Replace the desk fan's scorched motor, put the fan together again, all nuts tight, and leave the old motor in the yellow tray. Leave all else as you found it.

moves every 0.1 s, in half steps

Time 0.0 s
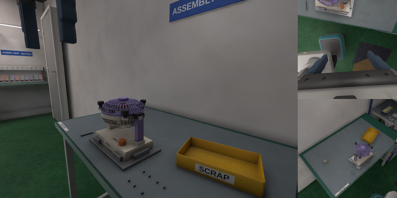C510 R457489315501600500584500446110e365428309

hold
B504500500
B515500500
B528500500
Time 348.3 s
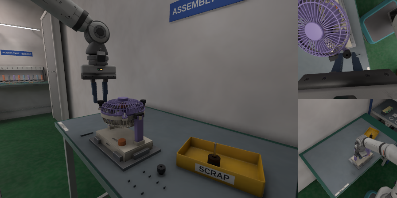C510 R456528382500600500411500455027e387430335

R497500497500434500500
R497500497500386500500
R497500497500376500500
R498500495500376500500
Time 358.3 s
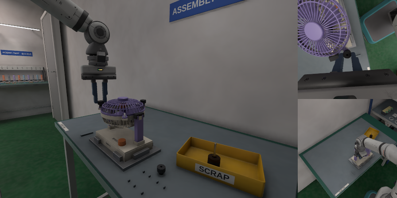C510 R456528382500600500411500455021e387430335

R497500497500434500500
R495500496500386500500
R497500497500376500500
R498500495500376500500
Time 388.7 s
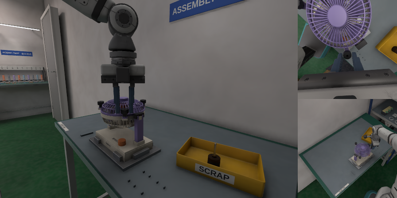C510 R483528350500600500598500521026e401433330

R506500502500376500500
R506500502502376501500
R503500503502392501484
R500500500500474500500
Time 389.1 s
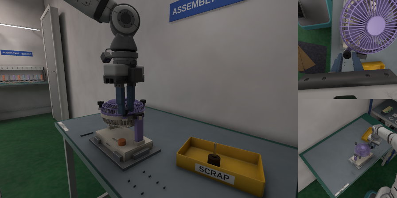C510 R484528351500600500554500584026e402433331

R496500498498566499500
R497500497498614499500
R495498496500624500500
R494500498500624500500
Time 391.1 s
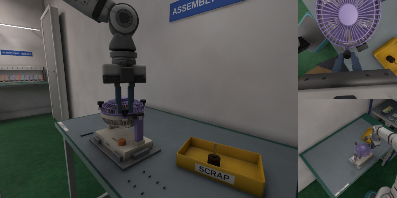C510 R483528350500600500598500521020e401433330

R494500500498626499500
R496500500498624499500
R495500502500616500500
R497500501500574500500
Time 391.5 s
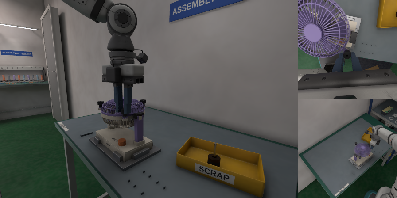C510 R482528351500600500581500441020e400432330

R500500500500530500500
R500500500
hold
R500500500500490500510
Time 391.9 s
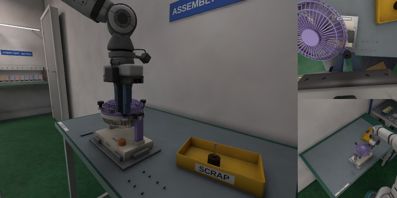C510 R482528351500600500577500437020e400432330

R503500499500450500506
R503500497500404500500
R505500498500380500500
R504500500500376500500
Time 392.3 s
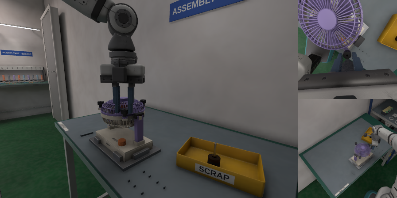C510 R483528350500600500600500499026e401433330

R506500502502376501500
R506500502502376501500
R504500502500376500500
R503500503500392500484
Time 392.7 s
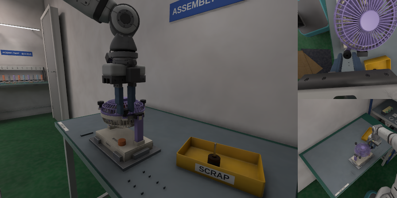C510 R484528351500600500564500577026e402433331

R499500502500476500500
R499500497500566500500
R497500497501614498500
R494500498500624500500
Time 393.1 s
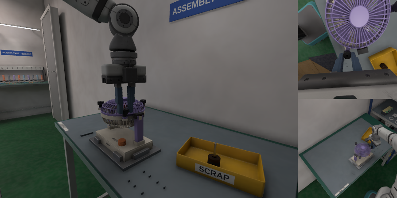C510 R483528350500600500591500542020e401433331

R494500498498624499500
R494500500498624499500
R496500500498624499500
R496500500500608500510
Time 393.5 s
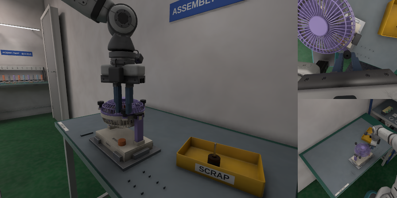C510 R482528351500600500590500456020e401433330

R498500499500526500506
R503500499500434500500
R505500498500386500500
R504500500500376500500
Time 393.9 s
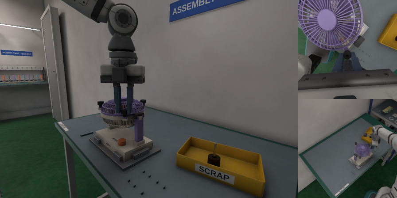C510 R483528350500600500600500499021e401433330

R504500500500374500500
R506500502502374501500
R505500504502376501500
R503500503500392500484
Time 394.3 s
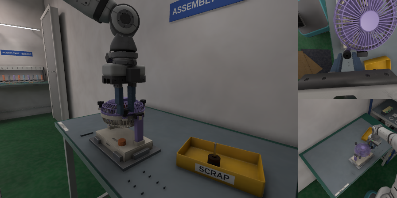C510 R484528351500600500564500577022e402433331

R500500500500476500500
R499500497500566500500
R497500497498614499500
R495498496498624499500
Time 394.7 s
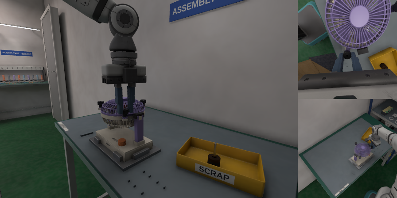C510 R483528351500600500591500542021e401433331

R494500498498624499500
R494500500498624499500
R496500500498624499500
R496500500498608499510
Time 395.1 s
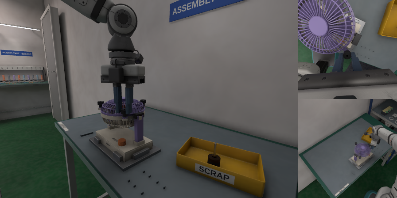C510 R482528351500600500590500456021e401433330

R498500499500526500505
R503500499500434500500
R505498498500386500500
R506498500500376500500
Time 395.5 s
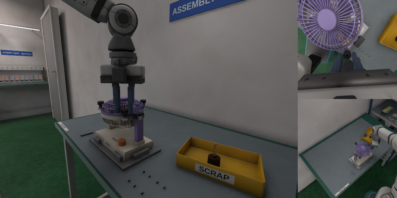C510 R483528350500600500600500499026e401433330

R504500500500376500500
R504500502500376500500
R505500504500376500500
R503500503500392500484
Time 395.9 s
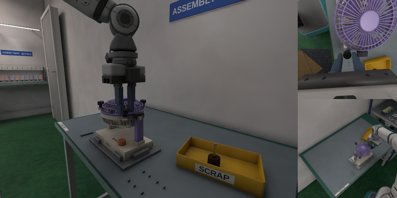C510 R484528351500600500564500577026e402433331

R500500500500474500500
R497500497500566500500
R497500497500614500500
R495500496500624500500
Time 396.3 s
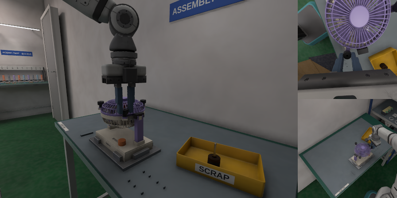C510 R483528351500600500591500542021e401433331

R494500498498626499500
R494500500498626499500
R496500500498624499500
R496500500500608500510
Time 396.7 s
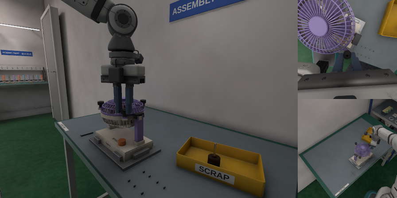C510 R482528351500600500590500456021e401433330

R498500499500524500505
R503500499500434500500
R506500500500386500500
R506500500500376500500
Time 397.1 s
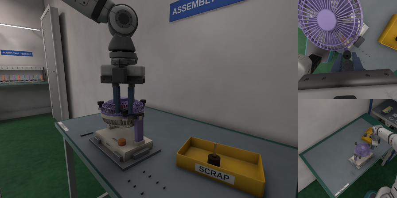C510 R483528350500600500600500499026e401433330

R504500500500376500500
R504500502500376500500
R504500502502376501500
R503498503502392501484
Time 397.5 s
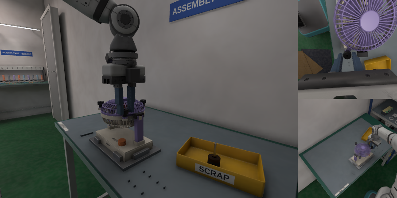C510 R484528351500600500564500577026e402433331

R502498501500474500500
R498500499498566499500
R495500496500614500500
R494500498501624498500
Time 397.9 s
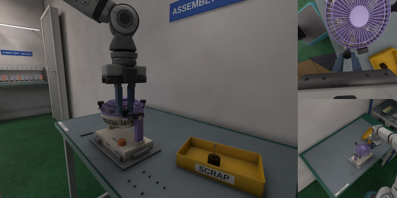C510 R483528350500600500591500542020e401433331

R494500498498624499500
R494500500498624499500
R496500500500624500500
R495500502500608500510
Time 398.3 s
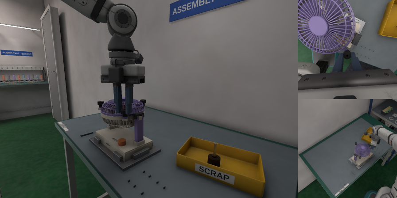C510 R482528350500600500590500456020e400433330

R500500500500526500506
R503500499500434500500
R505500498500386500500
R504500500500376500500
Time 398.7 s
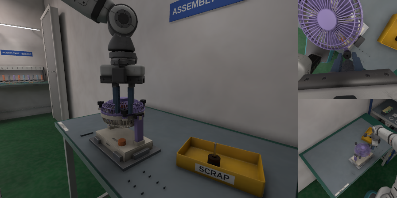C510 R483528350500600500600500499026e401433330

R506500500502376501500
R506500502502376501500
R503500503500376500500
R503500503500392500484
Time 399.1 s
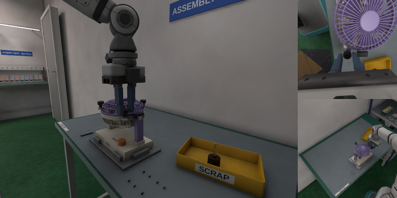C510 R484528351500600500564500577026e402433331

R502500501500474500500
R499500497500566500500
R494498498500614500500
R494500498500624500500
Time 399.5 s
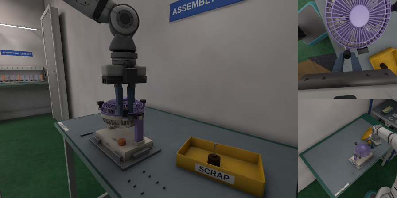C510 R484529350500600500591500542019e402433331

R494500500498624499500
R494498500498626499500
R495500502498624499500
R495500502500616500500
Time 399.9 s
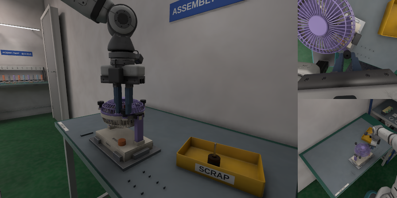C510 R482529350500600500590500456019e401433330

R497500501500574500500
R499498502500530500500
hold
hold
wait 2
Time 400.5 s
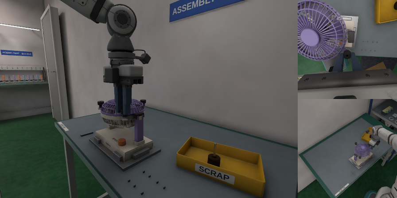C510 R482529351500600500577500436019e400432330

R503498499500450500510
R505500498500400500507
R505500498500376500500
R504500500500376500500
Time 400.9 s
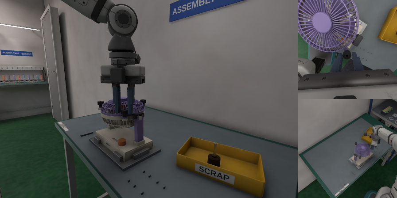C510 R483528350500600500599500488026e401433330

R504500502500376500500
R504500502502376501500
R504500502502376501500
R503500503500392500484
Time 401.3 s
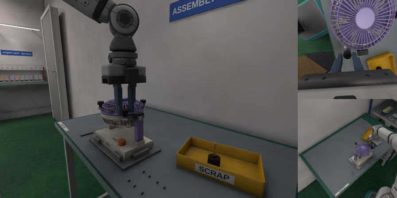C510 R484528351500600501571500570026e402433331

R501500503500474500500
R496500498500566500500
R494500498500616500500
R494500498500624500500
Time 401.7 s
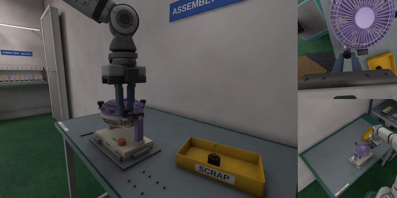C510 R484528350500600500585500552020e401433331

R494500500500624500500
R494500500498624499500
R495500502498626499500
R497500503500608500510
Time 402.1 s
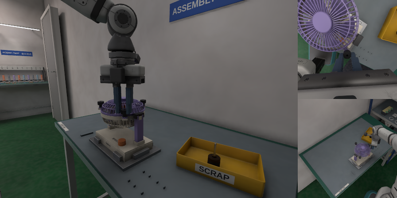C510 R482528350500600500594500465020e400433330

R499500502500524500506
R503500499500434500500
R505500498500386500500
R507500499500376500500
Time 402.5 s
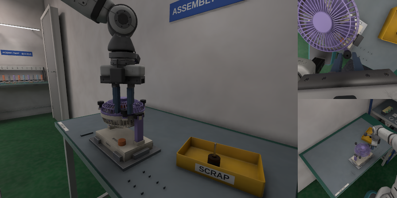C510 R483529350500600500599500488026e401433330

R506500502500376500500
R504500502500376500500
R503500503502376501500
R503500503502392501484
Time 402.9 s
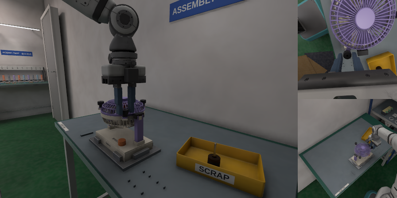C510 R484529351500600500571500570026e402433331

R502500501500476500500
R497498497498566499500
R495498496500614500500
R494500498500624500500
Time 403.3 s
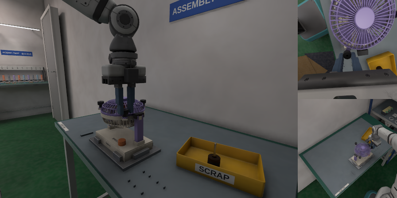C510 R484529351500600500586500552020e401433331

R494498498498624499500
R494498500498624499500
R496498500500624500500
R495498502500608500510
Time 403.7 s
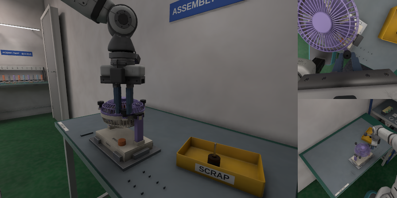C510 R482529350500600500594500465020e401433330

R500498500500526500506
R503500499500434500500
R505500498500386500500
R504500500500376500500
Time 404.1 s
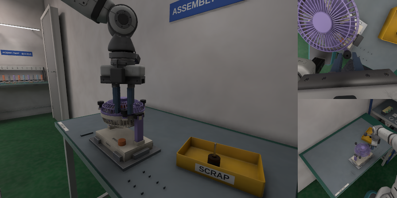C510 R483529350500600500599500488026e401433330

R504500500500376500500
R506500502500376500500
R505500504502376501500
R503500503502392501484
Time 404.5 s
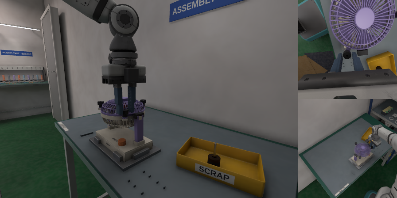C510 R484528351500600500571500570026e402433331

R500500500500474500500
R497500497498566499500
R495500496498614499500
R494500498500624500500
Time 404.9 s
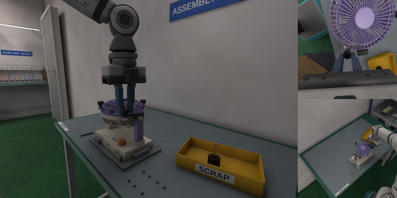C510 R484529350500600500586500552021e401433331

R494500498500624500500
R494500500498624499500
R495500502498624499500
R495500502498608499510
